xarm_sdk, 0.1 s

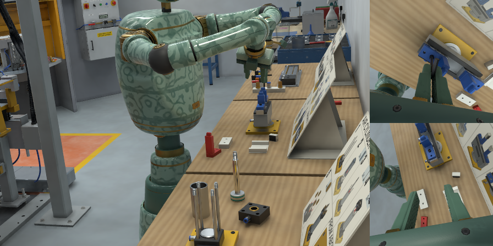R 493 -193 258, -26 56 -79, 97 15 -21, 42. L 412 89 182, -3 -3 -100, 59 -81 1, 5. Base. Camera 1147 -1761 610, -49 82 -28, 87 49 -9
right.set_servo_cartesian([492.9, -192.9, 257.8, -165.1, -35.2, 90.0])
right.set_gripper_position(322)
left.set_servo_cartesian([411.5, 88.7, 182.0, 179.4, 2.5, 36.1])
left.set_gripper_position(35)
base.move(0.0, 0.0, 0.0)

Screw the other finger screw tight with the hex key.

right.set_servo_cartesian([492.9, -192.9, 257.8, -165.0, -35.2, 89.9])
left.set_servo_cartesian([411.3, 88.9, 181.5, 179.4, 2.5, 23.6])
left.set_gripper_position(0)
base.move(0.0, 0.1, 0.0)
